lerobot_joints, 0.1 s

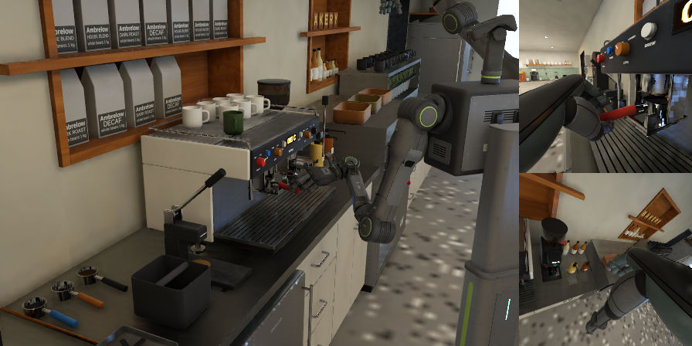R joints 130 11 21 15 -110 22, 699 7 883, 0 0 -100, 100 0 0, 114, tips 18 -13 147, 25 124 148, 5 125 149, -15 125 145, -33 123 122. L joints -2 15 124 -71 -109 96, 393 579 212, 26 73 -64, 54 -66 -53, 15, tips 17 -39 147, 29 -72 149, 7 -72 149, -12 -52 66, -27 -50 61. Torso joints 935. Camera -1355 1319 892, 90 -31 -31, -32 -95 0
{"right_j1.pos": 129.7, "right_j2.pos": 11.0, "right_j3.pos": 20.9, "right_j4.pos": 14.6, "right_j5.pos": -110.1, "right_j6.pos": 22.1, "right_grip.pos": 100, "right_thumb_x.pos": 17.7, "right_thumb_y.pos": -12.7, "right_thumb_z.pos": 147.0, "right_index_x.pos": 25.1, "right_index_y.pos": 124.1, "right_index_z.pos": 148.4, "right_middle_x.pos": 4.7, "right_middle_y.pos": 124.7, "right_middle_z.pos": 149.1, "right_ring_x.pos": -14.9, "right_ring_y.pos": 125.1, "right_ring_z.pos": 144.7, "right_little_x.pos": -33.4, "right_little_y.pos": 123.0, "right_little_z.pos": 122.4, "left_j1.pos": -2.1, "left_j2.pos": 15.4, "left_j3.pos": 124.1, "left_j4.pos": -70.7, "left_j5.pos": -109.3, "left_j6.pos": 96.0, "left_grip.pos": 13, "left_thumb_x.pos": 17.2, "left_thumb_y.pos": -38.9, "left_thumb_z.pos": 147.4, "left_index_x.pos": 28.9, "left_index_y.pos": -72.0, "left_index_z.pos": 149.3, "left_middle_x.pos": 7.0, "left_middle_y.pos": -71.6, "left_middle_z.pos": 148.7, "left_ring_x.pos": -12.2, "left_ring_y.pos": -51.6, "left_ring_z.pos": 66.5, "left_little_x.pos": -26.6, "left_little_y.pos": -50.1, "left_little_z.pos": 60.6, "t1.pos": 935.1}

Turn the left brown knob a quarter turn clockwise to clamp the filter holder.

{"right_j1.pos": 130.2, "right_j2.pos": 10.9, "right_j3.pos": 19.6, "right_j4.pos": 14.6, "right_j5.pos": -109.4, "right_j6.pos": 21.9, "right_grip.pos": 100, "right_thumb_x.pos": 17.7, "right_thumb_y.pos": -12.6, "right_thumb_z.pos": 147.0, "right_index_x.pos": 25.1, "right_index_y.pos": 124.1, "right_index_z.pos": 148.4, "right_middle_x.pos": 4.7, "right_middle_y.pos": 124.6, "right_middle_z.pos": 149.1, "right_ring_x.pos": -14.9, "right_ring_y.pos": 125.1, "right_ring_z.pos": 144.7, "right_little_x.pos": -33.4, "right_little_y.pos": 122.9, "right_little_z.pos": 122.4, "left_j1.pos": -1.8, "left_j2.pos": 15.2, "left_j3.pos": 123.5, "left_j4.pos": -70.5, "left_j5.pos": -109.2, "left_j6.pos": 96.0, "left_grip.pos": 0, "left_thumb_x.pos": 20.2, "left_thumb_y.pos": -59.9, "left_thumb_z.pos": 140.4, "left_index_x.pos": 26.5, "left_index_y.pos": -59.7, "left_index_z.pos": 144.6, "left_middle_x.pos": 6.5, "left_middle_y.pos": -62.0, "left_middle_z.pos": 144.5, "left_ring_x.pos": -12.6, "left_ring_y.pos": -51.2, "left_ring_z.pos": 66.8, "left_little_x.pos": -25.9, "left_little_y.pos": -49.7, "left_little_z.pos": 60.8, "t1.pos": 934.8}
